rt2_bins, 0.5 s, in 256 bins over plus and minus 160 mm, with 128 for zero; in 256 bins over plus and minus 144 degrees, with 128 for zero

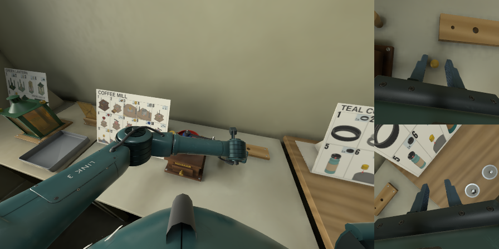R 246 -556 252, 27 -39 -88, -82 -58 0, 33. L 458 -213 59, 50 -23 -84, -43 -90 -1, 37. Base. Head -2 41. Camera 113 -3 557, 75 -2 -66, -3 -100 0

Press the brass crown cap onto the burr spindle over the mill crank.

0 128 128 128 128 128 128 178 128 128 121 128 128 128 168 128 128 128 128 128
